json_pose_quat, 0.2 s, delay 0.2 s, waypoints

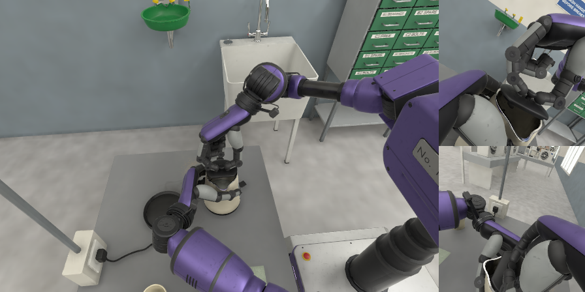R 726 -240 225, 0 35 -94, 100 0 0, 5, tips 29 58 195, 31 104 198, 11 75 119, -17 71 106, -37 71 96. L 704 -261 134, -86 -35 -38, -37 93 -1, 108, tips 27 -10 217, 37 -139 219, 7 -149 219, -22 -155 213, -48 -155 191. Camera 766 302 938, -4 -68 -73, -100 8 -2
{"right": {"position": [0.726, -0.240, 0.225], "rotation": [0.125, -0.694, -0.698, -0.124], "gripper": 0.005, "thumb": [0.029, 0.058, 0.195], "index": [0.031, 0.104, 0.198], "middle": [0.011, 0.075, 0.119], "ring": [-0.017, 0.071, 0.106], "little": [-0.037, 0.071, 0.096]}, "left": {"position": [0.704, -0.261, 0.134], "rotation": [0.548, 0.155, -0.815, 0.108], "gripper": 0.108, "thumb": [0.027, -0.010, 0.217], "index": [0.037, -0.139, 0.219], "middle": [0.007, -0.149, 0.219], "ring": [-0.022, -0.155, 0.213], "little": [-0.048, -0.155, 0.191]}}

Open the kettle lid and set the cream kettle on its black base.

{"right": {"position": [0.725, -0.257, 0.246], "rotation": [0.185, -0.683, -0.683, -0.182], "gripper": 0.000, "thumb": [0.031, 0.067, 0.193], "index": [0.033, 0.094, 0.194], "middle": [0.011, 0.076, 0.112], "ring": [-0.018, 0.072, 0.100], "little": [-0.038, 0.072, 0.090]}, "left": {"rotation": [0.550, 0.159, -0.813, 0.106], "gripper": 0.094, "thumb": [0.028, -0.044, 0.216], "index": [0.036, -0.119, 0.217], "middle": [0.007, -0.138, 0.218], "ring": [-0.022, -0.149, 0.213], "little": [-0.047, -0.155, 0.191]}}
